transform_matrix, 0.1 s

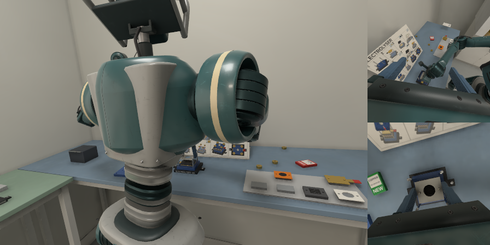R 398 165 71, 33 9 -94, 26 -97 0, 63. L 330 230 428, 48 -67 -56, -85 -51 -12, 110. Base. Camera -317 -357 419, 79 58 -20, 58 -81 -8
right matrix: 0.909 0.258 0.328 0.398 0.243 -0.966 0.086 0.165 0.339 0.002 -0.941 0.071; gripper: 0.063
left matrix: 0.203 -0.853 0.482 0.330 -0.537 -0.508 -0.673 0.230 0.819 -0.122 -0.561 0.428; gripper: 0.110
base: 0.000 0.000 0.000

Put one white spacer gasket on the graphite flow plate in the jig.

right matrix: 0.909 0.258 0.328 0.398 0.243 -0.966 0.087 0.165 0.340 0.001 -0.941 0.056; gripper: 0.058
left matrix: 0.203 -0.852 0.482 0.330 -0.537 -0.508 -0.673 0.230 0.819 -0.123 -0.561 0.428
